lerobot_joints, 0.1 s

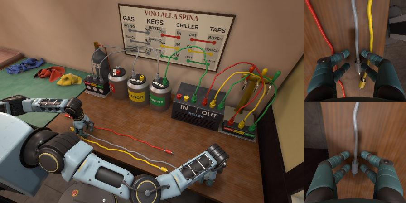R joints -27 64 41 56 64 -86 -42, 230 -734 20, 0 0 -100, 99 -10 0, 25, tips 18 -21 131, 19 21 131, -19 21 131, -19 -21 131. L joints 58 10 -84 98 59 -95 68, 354 -47 20, 0 1 -100, -96 29 0, 25, tips 19 20 131, 19 -20 131, -19 -21 131, -19 22 131. Torso joints 687. Base. Camera -94 -552 806, 70 15 -70, 20 -98 -1
{"right_j1.pos": -26.6, "right_j2.pos": 64.0, "right_j3.pos": 40.8, "right_j4.pos": 56.3, "right_j5.pos": 64.4, "right_j6.pos": -86.1, "right_j7.pos": -41.7, "right_grip.pos": 22, "right_thumb_x.pos": 18.4, "right_thumb_y.pos": -20.5, "right_thumb_z.pos": 131.3, "right_index_x.pos": 18.6, "right_index_y.pos": 20.6, "right_index_z.pos": 131.1, "right_middle_x.pos": -18.6, "right_middle_y.pos": 20.7, "right_middle_z.pos": 131.0, "right_ring_x.pos": -18.6, "right_ring_y.pos": -20.6, "right_ring_z.pos": 131.2, "left_j1.pos": 57.9, "left_j2.pos": 9.7, "left_j3.pos": -83.6, "left_j4.pos": 98.0, "left_j5.pos": 58.7, "left_j6.pos": -94.8, "left_j7.pos": 68.3, "left_grip.pos": 22, "left_thumb_x.pos": 18.7, "left_thumb_y.pos": 20.5, "left_thumb_z.pos": 131.0, "left_index_x.pos": 18.6, "left_index_y.pos": -20.3, "left_index_z.pos": 130.8, "left_middle_x.pos": -18.6, "left_middle_y.pos": -21.0, "left_middle_z.pos": 130.6, "left_ring_x.pos": -18.6, "left_ring_y.pos": 22.1, "left_ring_z.pos": 130.9, "t1.pos": 687.3, "forward.pos": 0.0, "left.pos": 0.0, "turn_left.pos": 0.0}

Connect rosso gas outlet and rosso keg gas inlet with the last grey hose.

{"right_j1.pos": -25.5, "right_j2.pos": 64.2, "right_j3.pos": 39.2, "right_j4.pos": 55.4, "right_j5.pos": 64.5, "right_j6.pos": -85.3, "right_j7.pos": -41.9, "right_grip.pos": 22, "right_thumb_x.pos": 18.4, "right_thumb_y.pos": -20.5, "right_thumb_z.pos": 131.3, "right_index_x.pos": 18.6, "right_index_y.pos": 21.0, "right_index_z.pos": 131.2, "right_middle_x.pos": -18.6, "right_middle_y.pos": 21.5, "right_middle_z.pos": 130.8, "right_ring_x.pos": -18.6, "right_ring_y.pos": -20.5, "right_ring_z.pos": 131.3, "left_j1.pos": 58.3, "left_j2.pos": 9.9, "left_j3.pos": -84.6, "left_j4.pos": 97.3, "left_j5.pos": 58.9, "left_j6.pos": -93.4, "left_j7.pos": 68.2, "left_grip.pos": 22, "left_thumb_x.pos": 18.7, "left_thumb_y.pos": 20.6, "left_thumb_z.pos": 130.7, "left_index_x.pos": 18.6, "left_index_y.pos": -20.9, "left_index_z.pos": 130.4, "left_middle_x.pos": -18.6, "left_middle_y.pos": -21.8, "left_middle_z.pos": 130.7, "left_ring_x.pos": -18.6, "left_ring_y.pos": 20.3, "left_ring_z.pos": 130.9, "t1.pos": 687.0, "forward.pos": 0.0, "left.pos": 0.0, "turn_left.pos": 0.0}
